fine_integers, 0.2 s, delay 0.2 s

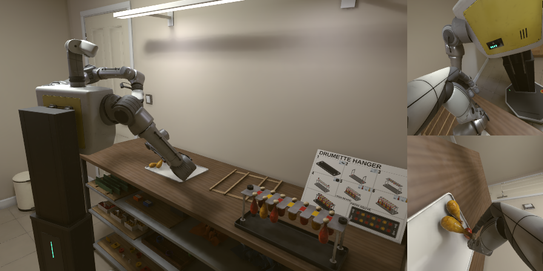R 601 -103 84, 56 -18 -81, 31 95 0, 7, tips 16 34 134, 17 65 135, 7 48 68, -11 46 60. L 373 -67 388, 0 0 -100, 79 61 0, 35, tips 14 -25 134, 25 -77 136, 7 -76 135, -11 -44 71. Base. Camera -832 -964 691, 89 36 -27, 38 -92 2
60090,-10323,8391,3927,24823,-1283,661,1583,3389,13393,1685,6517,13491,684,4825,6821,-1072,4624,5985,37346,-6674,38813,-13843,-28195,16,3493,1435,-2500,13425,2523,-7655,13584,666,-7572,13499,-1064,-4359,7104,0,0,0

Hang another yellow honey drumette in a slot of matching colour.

59334,-13047,11867,4389,22811,-2014,0,1684,4297,13191,1791,5798,13261,676,4773,6892,-1071,4707,5962,37342,-6646,38817,-13847,-28196,14,3493,1387,-2516,13421,2521,-7658,13582,668,-7575,13496,-1064,-4339,7027,2,-1,1
